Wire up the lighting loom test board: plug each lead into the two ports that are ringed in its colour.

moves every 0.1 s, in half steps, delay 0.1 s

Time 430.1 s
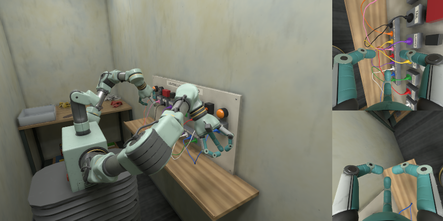C519 R551595389550581470431559542022t500481633i517510632m483509632e490567346 L476589538530581551541441570060t500538640i533481640m467481640e403551551

hold
hold
hold
hold
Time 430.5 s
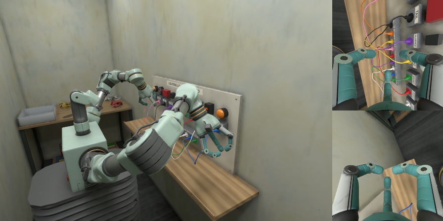C519 R551595389550581470431559542022t500481633i517510632m483509632e490567346 L476589538530581551541441570060t500538640i533481640m467481640e403551551

done
